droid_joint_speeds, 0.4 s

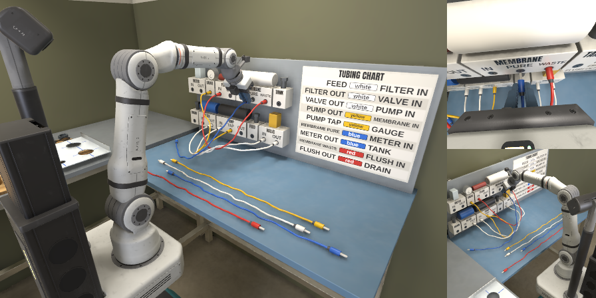R joints -1 7 90 -1 46 2, 653 10 262, 61 0 -79, 0 -100 0, 13. Torso joints 281. Camera -255 -664 531, 68 61 -40, 66 -75 -2

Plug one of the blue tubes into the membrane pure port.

[0.00, 0.05, -0.07, 0.00, 0.02, -0.01, 1.00, 0.000]
